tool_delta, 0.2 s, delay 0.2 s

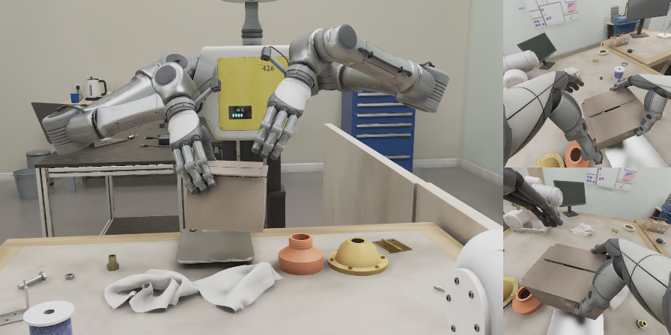R -80 250 1038, 43 90 -4, -12 2 -99, 104, tips 10 -5 133, 26 117 132, 7 116 132, -11 119 128. L 16 185 1034, -43 90 4, 6 -2 100, 104, tips 7 24 127, 25 -129 124, 7 -129 125, -11 -129 121. Camera 455, 0 22 98, 100 2 0

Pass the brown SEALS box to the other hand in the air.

R500500499500501500486t492517500i498481505m501495501r500495502 L502500515500502500500t500503498m500500500
